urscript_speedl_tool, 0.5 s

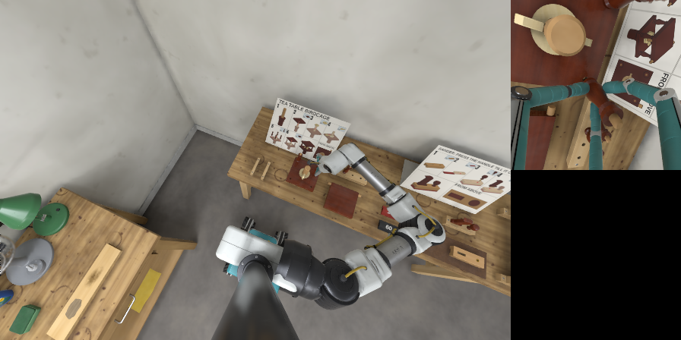R 349 1025 423, 11 93 35, 58 -35 74, 19, tips 0 -16 198, 14 8 199, -14 8 199. Base. Camera 1982, 0 93 36, 100 1 0

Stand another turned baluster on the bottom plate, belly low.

speedl(in_tool([0.000, -0.003, 0.011, 0.03, -0.04, -0.01]), a=5)
rq_move(248)
set_thumb([0.000, 0.000, 0.000])
set_index([0.000, 0.000, 0.000])
set_middle([0.000, 0.000, 0.000])
set_base([0.000, 0.000, 0.000])
